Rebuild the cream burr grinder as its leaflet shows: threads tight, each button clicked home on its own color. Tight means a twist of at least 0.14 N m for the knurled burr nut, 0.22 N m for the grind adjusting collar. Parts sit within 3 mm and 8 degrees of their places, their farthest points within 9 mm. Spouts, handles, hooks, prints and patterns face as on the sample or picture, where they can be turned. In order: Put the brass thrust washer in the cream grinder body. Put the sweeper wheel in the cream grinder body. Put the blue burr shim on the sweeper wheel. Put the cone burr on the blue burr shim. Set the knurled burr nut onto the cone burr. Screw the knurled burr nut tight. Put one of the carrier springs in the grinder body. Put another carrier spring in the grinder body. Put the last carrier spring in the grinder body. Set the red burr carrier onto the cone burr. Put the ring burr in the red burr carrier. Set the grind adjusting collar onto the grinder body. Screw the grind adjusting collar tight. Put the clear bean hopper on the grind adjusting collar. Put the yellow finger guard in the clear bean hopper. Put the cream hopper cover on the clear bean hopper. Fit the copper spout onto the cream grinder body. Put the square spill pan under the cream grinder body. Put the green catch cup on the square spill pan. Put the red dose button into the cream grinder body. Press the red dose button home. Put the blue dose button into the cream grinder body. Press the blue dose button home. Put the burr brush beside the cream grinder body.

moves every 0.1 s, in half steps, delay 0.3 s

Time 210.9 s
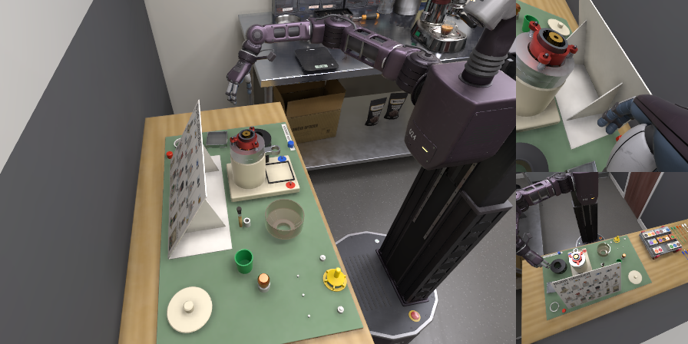C547 R484658485501600500435501424065t512501605i520578605m505578605r492534556l482532550e562612509

R535564493500466500500
R529566493500468500500
R523564492500472500500
R515554496500480500500e491516490
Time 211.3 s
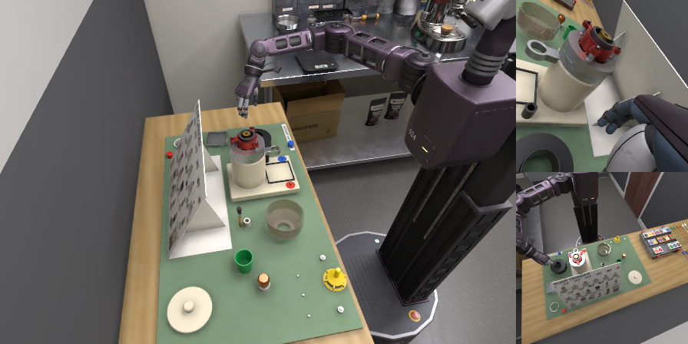C547 R491671483500600500456500410065t512501605i520578605m505578605r492534556l482532550e563617510

R507540499e491508492
R503522499e493506495
R501510498502500501500
hold
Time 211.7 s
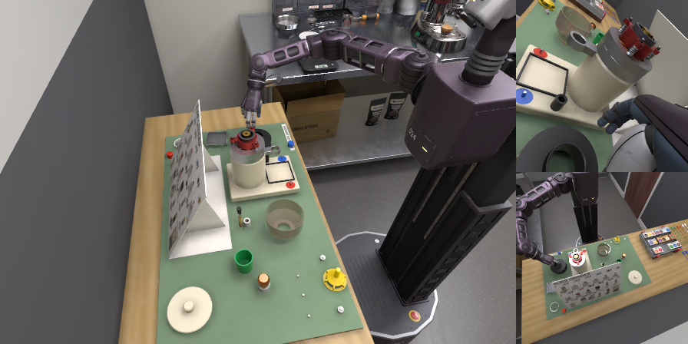C547 R494682483500600500468500405065t512501605i520578605m505578605r492534556l482532550e561620508

hold
hold
R503520497
R503540499
R503554499
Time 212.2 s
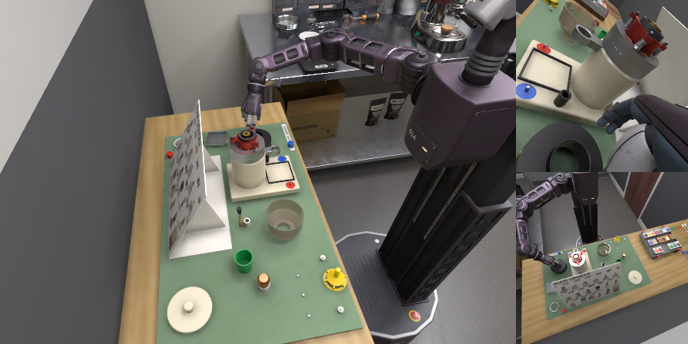C547 R493683483500600500469500405065t512501605i520578605m505578605r492534556l482532550e561621508

R501552498
R502544496
R502530496499500502500
R503516499
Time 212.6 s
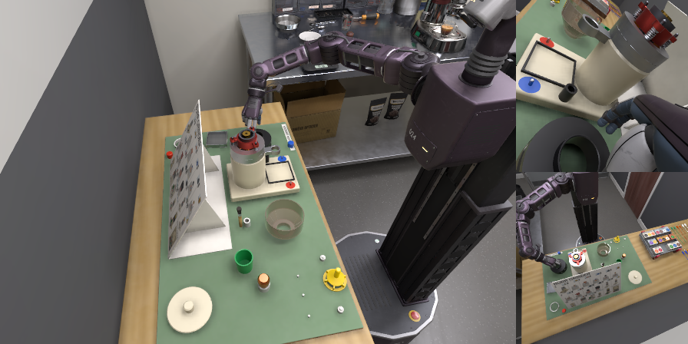C547 R494691483500600500469500405065t512501605i520578605m505578605r492534556l482532550e560625506

R503506499
hold
hold
hold
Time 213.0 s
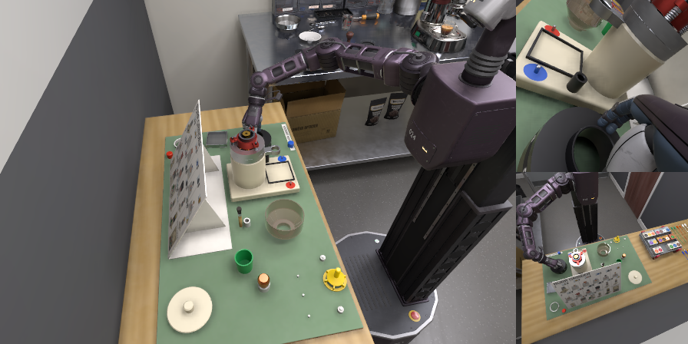C547 R494697483500600500469500405065t512501605i520578605m505578605r492534556l482532550e559628505

Rt500504500i500496500m500495500
hold
Ri500496500m500495500
Rt500503500i500496500m500495500
Rt500503500i500496500m500499500
Rt500499500i500496500
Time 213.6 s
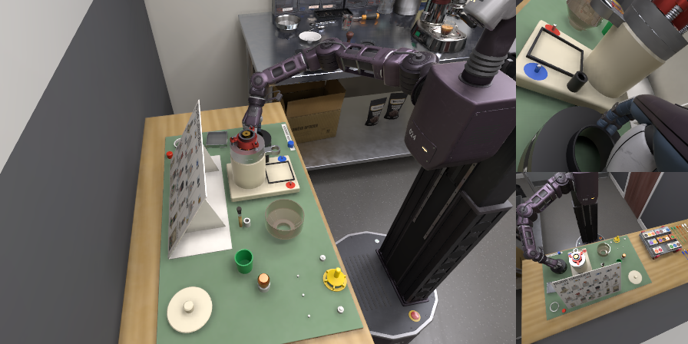C547 R493697483500600500469500405056t513504605i520573605m505573605r492534556l482532550e559628505

Rt500505500i500498500m500497500
Rt501518499i499493500m500491499r500500498l500501498
Rt502530496i499488499m500486497l501500498
Rt502531495i499486499m500485497r500500497l501500498
Rt502531494i499484498m500483496l501500498
Rr500500498
Ri498484498r500500498l500500498
Rr500500498l500500498
hold
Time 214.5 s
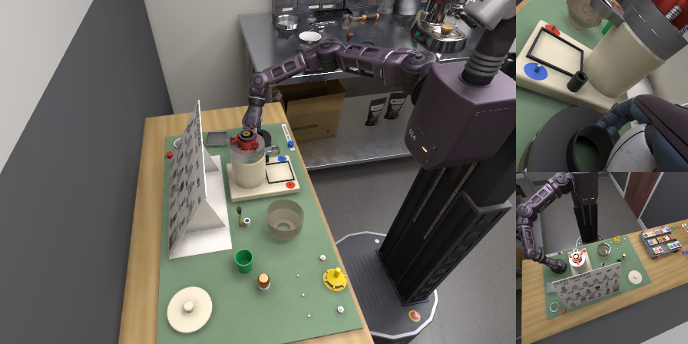C547 R493697483500600500468500405052t513506605i521571605m505572605r492533552l482533546e559628505

R503496499r500500498l500501498
R503484499
R501466498500502500500
R502442496500508500500t501531494r500501498l500501499
R502422496500516500500e522458525
R501400494500524500500
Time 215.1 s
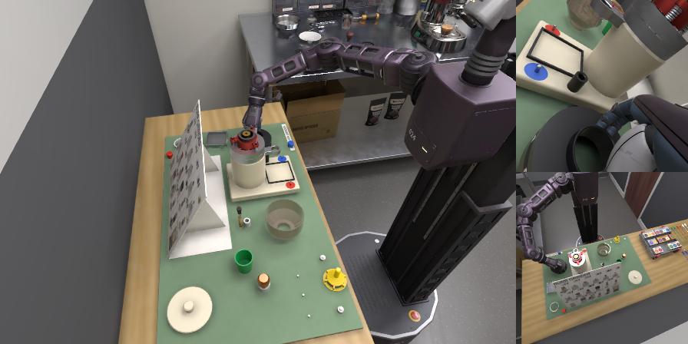C547 R494696483500600500468500405052t513506605i520571605m505572605r492533549l482534544e560626506

R500386489500530500500
R501380483500536500500
R499378478500540500500r500501499
R499384471500542500500
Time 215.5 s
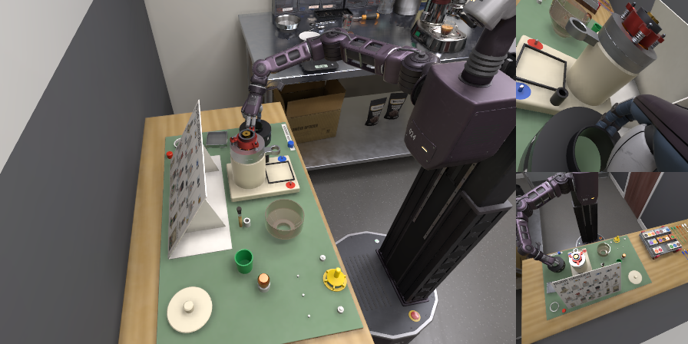C547 R493680482500600500457500410052t512506605i520571605m505572605r492534548l482535543e565618511

R498388464500542500500
R496396453498542499500
R494402443498542499500e491466492
R494408432500542500500e477458482
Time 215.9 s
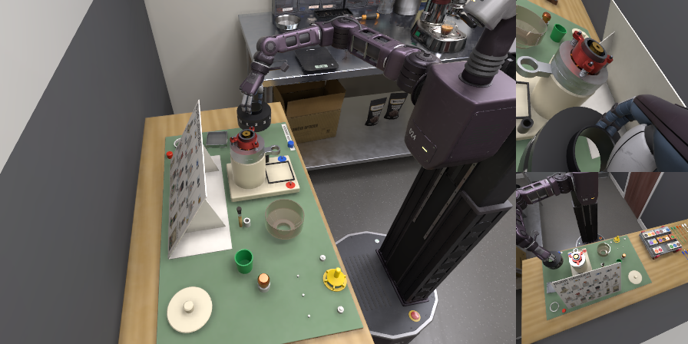C547 R493653477500600501431500427052t512506605i520571605m505572605r492535547l482535543e570611514

R494412423500542500500
R492424412500542500500
R490440402497540501500
R489466398499534502500
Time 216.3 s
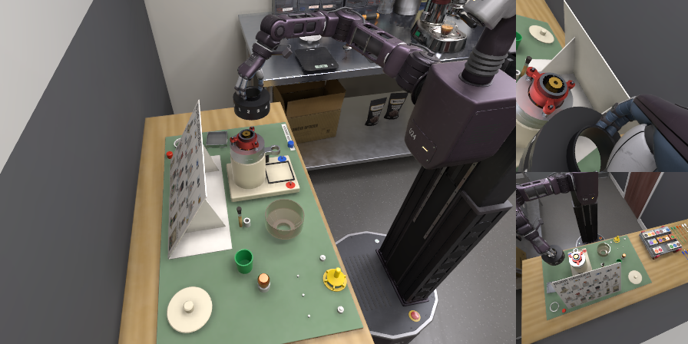C547 R491637466500600501415500447052t512506605i520571605m505572605r492535547l482535543e566604511

R490490400500530500500
R493516419500524500500
R495534439498518499500
R500540470498510499500
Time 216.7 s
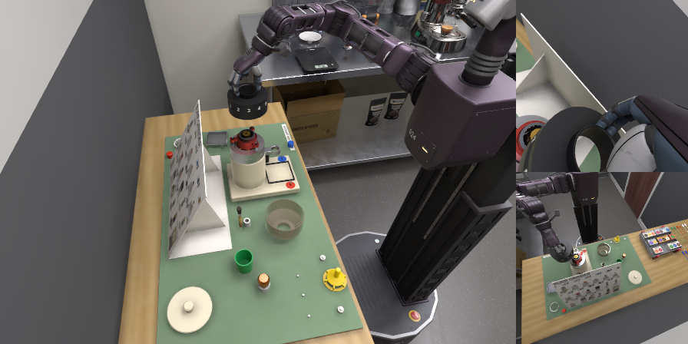C547 R489627447499600501405499470052t512506605i520571605m505572605r492535547l482535543e555596500

R503536488e496506498
R503524497499502502500
R503510497
hold
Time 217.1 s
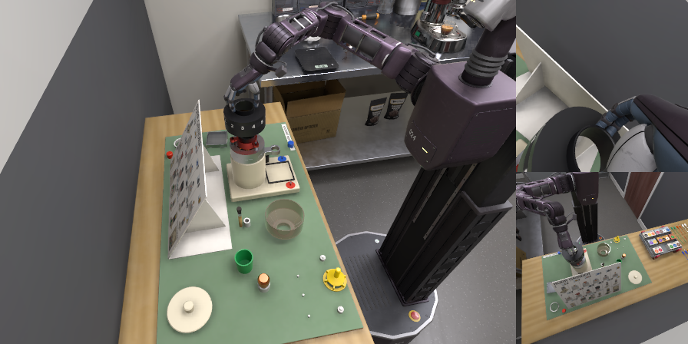C547 R488634437500600500402500481052t512506605i520571605m505572605r492535547l482535543e551597496

R503500499
hold
hold
hold
